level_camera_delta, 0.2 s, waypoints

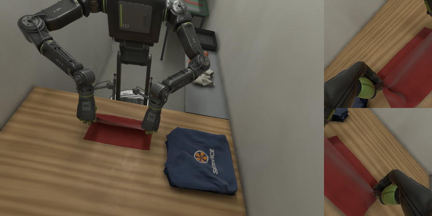R -208 735 451, -2 98 19, 12 19 -97, 0, tips 15 47 123, 22 54 127, 5 49 126, -13 47 122, -28 49 109. L 50 735 427, 6 98 18, 26 -19 95, 0, tips 13 -44 123, 21 -50 125, 2 -50 126, -13 -47 122, -28 -49 109. Base. Camera 827, 14 79 60, 99 -17 0

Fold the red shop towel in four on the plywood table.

R498510489501500501500t504531483i496475488m500491495r500500500l500500500 L499511489501500499500t507470484i498520490m502510494r500499500l500500500 B500500500
